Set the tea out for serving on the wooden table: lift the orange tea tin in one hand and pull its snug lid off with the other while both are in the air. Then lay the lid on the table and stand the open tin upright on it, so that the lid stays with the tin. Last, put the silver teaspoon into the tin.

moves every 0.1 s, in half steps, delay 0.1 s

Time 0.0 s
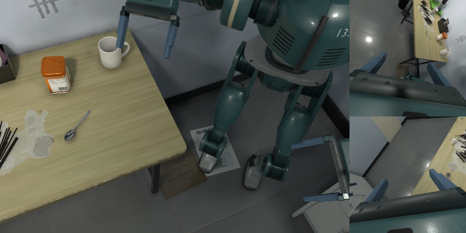C560 R491655382483561423409520536110e481679469 L583682322424565507478465591110e677698337

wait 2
R504500497500498500500
R511502489500492500500
R518504484500488500500
R523504479500484498500
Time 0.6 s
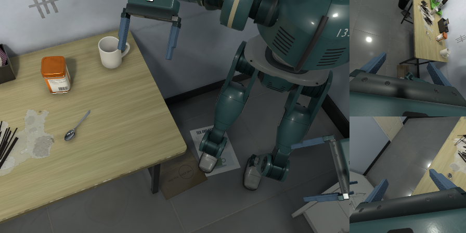C560 R493656380487561422407521532110e481678469 L583682322424565507478465591110e677698337

R531506474498480498500
R538508470498476498500e497492494
R544510467499474496500e495492491
R549510466497472494500e495492489
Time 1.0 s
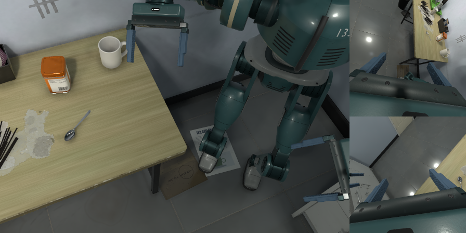C560 R501657373502561421404523515110e480675467 L583682322424565507478465591110e677698337

R555510464495468491500e497486494
R559510465495468491500e495484495
R561510465494468487500e495484493
R559510465492470485500e495486493
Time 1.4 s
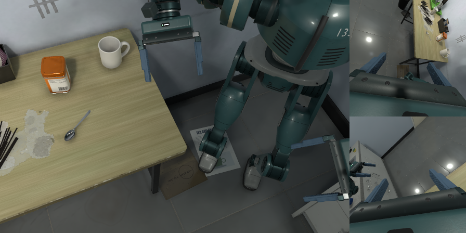C560 R513660366525557422405530492110e479672466 L583682322424565507478465591110e677698337

R555508466490472483500
R550508468488476480500
R544508467489480476500e496484498
R534508466489486474500e496484498
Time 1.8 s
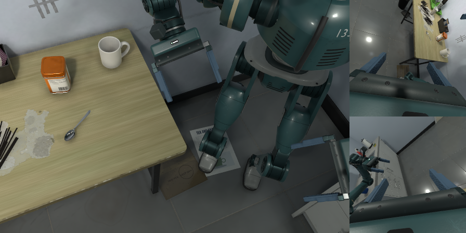C560 R523662359544548424412540475110e478668466 L583682322424565507478465591110e677698337

R521506464487494474500e498480500
R505508462487502474500e498476504
R487514462487510474500e501476506
R468520462487518476500e503476508
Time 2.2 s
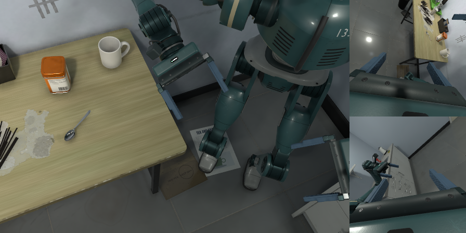C560 R526663352553531421422553468110e478663465 L583682322424565507478465591110e677698337

R450528464489526478500e501472510
R429534467492534483500e503472510
R411542473494540487500e503478512
R395552485497546492500
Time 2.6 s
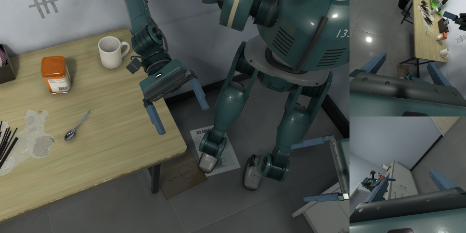C560 R511672343535517408424563483110e479657468 L583682322424565507478465591110e677698337

R381564500500552496500
R371574516504556499500e508478517
R365576536508558503500e510480519
R360582555513560508500e511480524
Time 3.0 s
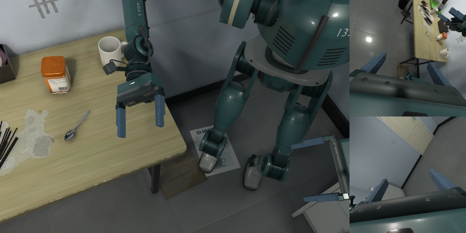C560 R484687347496520402425564516110e481652472 L583682322424565507478465591110e677698338

R362586576519560510500e512484520
R366586592523560511500e511484522
R376580608525558513500e511486522
R391578620527554513500e510488517
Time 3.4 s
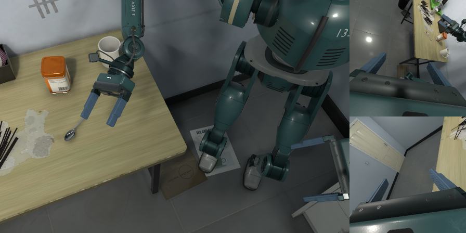C560 R459703363458531414433554552110e482650476 L583682322424565507478465591110e677698337

R404570629529552512500e511488522
R417562635531548512500e512492520
R433556633531544510500e510492515
R448548629529540510500e510492517
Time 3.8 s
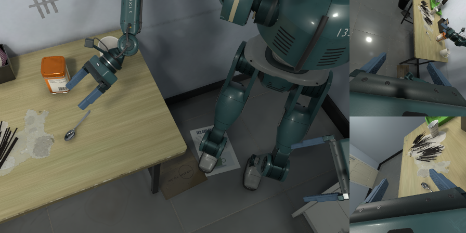C560 R439717391428541444454533582110e485647480 L583682322424565507478465591110e677698337

R461540622529536508500e510498517
R470530609525532507500e508496515
R480524596524528505500e507496511
R486520581520522502500e505496507
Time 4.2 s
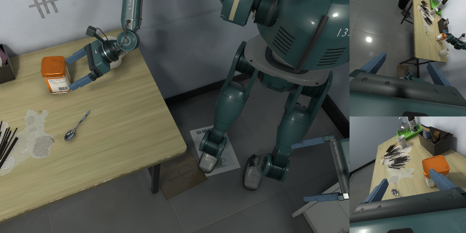C560 R431725417415545473476513596110e487646484 L583682322424565507478465591110e677698337

R492514566516518502500e505500507
R496510550512514501500e505500509
R498506530508508501500
R498502514
